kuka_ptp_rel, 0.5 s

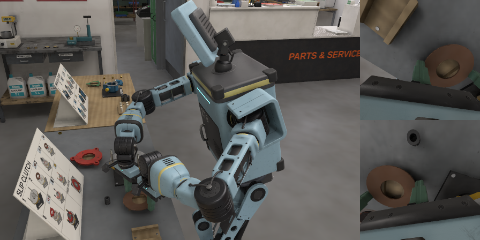R joints 91 -3 -95 69 -101 80 43, 460 82 25, -1 2 -100, 50 -86 -3, 0. L joints 79 50 -85 118 -112 84 99, 384 207 25, 2 -2 -100, 50 -86 3, 0. Torso joints 487. Base. Camera 514 1128 855, -22 -87 -44, -97 24 2

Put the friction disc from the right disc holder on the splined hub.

R: PTP_REL {A1 6.74, A2 4.39, A3 4.95, A4 5.12, A5 4.75, A6 6.68, A7 6.68}
R: GRIP(0.2)
L: PTP_REL {A1 9.35, A2 -3.87, A3 4.05, A4 -3.05, A5 10.58, A6 7.42, A7 -7.13}
SET_torso({t1 1.1})
